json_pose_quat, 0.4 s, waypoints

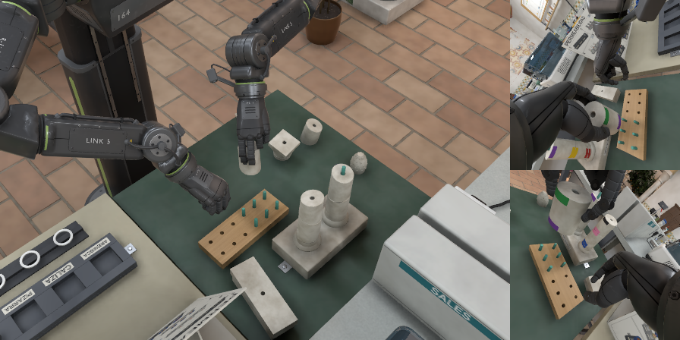R 501 -197 152, 1 0 -100, 91 41 0, 9, tips 12 24 104, 13 54 105, 5 36 62, -8 34 56, -18 33 50. L 495 -81 215, 9 0 -100, -65 76 -6, 37, tips 13 -13 105, 20 -63 105, 5 -63 105, -8 -35 47, -18 -34 43. Base. Camera 998 -637 1067, -42 48 -77, 76 66 0
{"right": {"position": [0.501, -0.197, 0.152], "rotation": [0.003, 0.544, 0.839, 0.000], "gripper": 0.009, "thumb": [0.012, 0.024, 0.104], "index": [0.013, 0.054, 0.105], "middle": [0.005, 0.036, 0.062], "ring": [-0.008, 0.034, 0.056], "little": [-0.018, 0.033, 0.050]}, "left": {"position": [0.495, -0.081, 0.215], "rotation": [0.043, -0.349, 0.936, -0.016], "gripper": 0.037, "thumb": [0.013, -0.013, 0.105], "index": [0.020, -0.063, 0.105], "middle": [0.005, -0.063, 0.105], "ring": [-0.008, -0.035, 0.047], "little": [-0.018, -0.034, 0.043]}, "base": [0.000, 0.000, 0.000]}

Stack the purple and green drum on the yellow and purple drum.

{"right": {"thumb": [0.012, 0.025, 0.104], "middle": [0.005, 0.035, 0.062], "ring": [-0.008, 0.034, 0.055]}, "left": {"position": [0.581, -0.030, 0.267], "rotation": [0.019, -0.294, 0.956, -0.008], "gripper": 0.023, "thumb": [0.014, -0.035, 0.100], "index": [0.019, -0.055, 0.104], "middle": [0.005, -0.052, 0.102]}}
